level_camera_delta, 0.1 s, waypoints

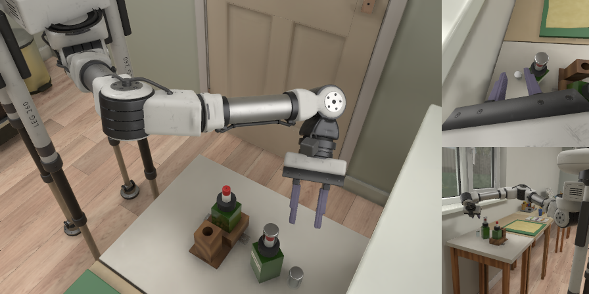R 153 608 394, -17 66 -73, -97 0 22, 36. Base. Camera 780, -1 72 69, 100 1 0

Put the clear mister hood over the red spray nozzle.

R513590491492528501500 B500501500
